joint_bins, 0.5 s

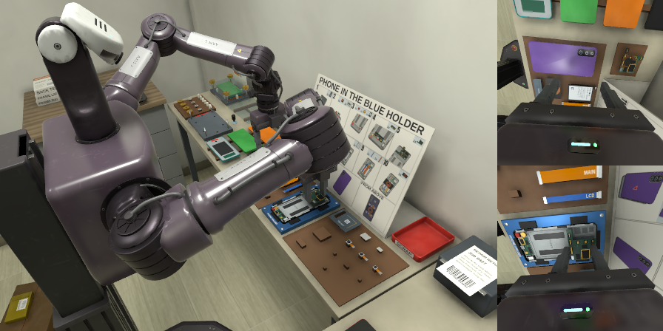R joints 107 7 -115 78 -71 20 71, 529 -15 43, 1 0 -100, 100 0 1, 40. L joints 124 34 -131 94 -68 27 55, 527 223 96, -1 0 -100, 100 0 -1, 81. Torso joints 677. Base. Camera 75 -651 723, 31 75 -58, 88 -45 -11

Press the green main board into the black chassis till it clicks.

125 122 124 123 126 126 128 79 128 128 128 128 128 128 128 188 128 128 128 128
